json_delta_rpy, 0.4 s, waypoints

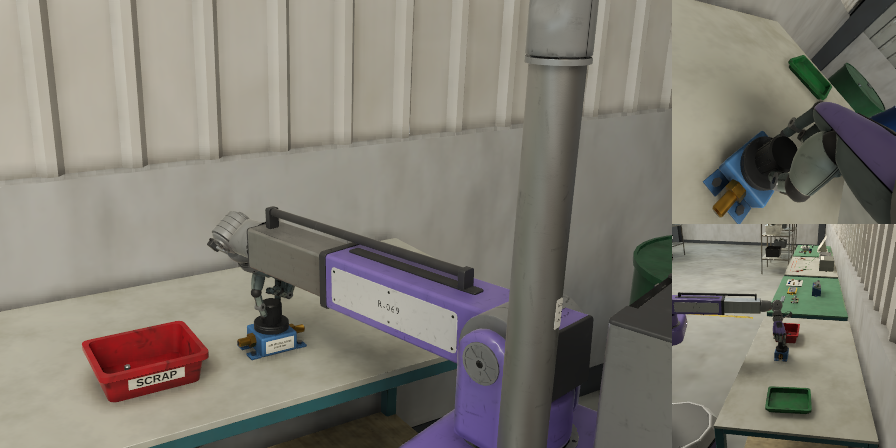R 737 -176 92, 1 1 -100, -3 -100 -1, 16, tips 11 20 121, 25 70 124, 7 32 70, -8 29 64, -17 31 56. Camera -368 817 759, 65 -70 -31, -73 -68 1

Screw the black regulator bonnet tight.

{"arm": {"position": {"x": 0.1, "y": 2.0, "z": 0.1}, "rotation": {"roll": -0.3, "pitch": 0.5, "yaw": -43.8}, "grip": 0.03, "thumb": {"thumb_x": 14.5, "thumb_y": 28.9, "thumb_z": -9.9}, "index": {"index_x": -5.1, "index_y": -30.2, "index_z": -9.1}, "middle": {"middle_x": 0.0, "middle_y": -0.4, "middle_z": 0.7}, "ring": {"ring_x": -0.3, "ring_y": 0.4, "ring_z": -1.4}, "little": {"little_x": 0.6, "little_y": -0.1, "little_z": 0.7}}}
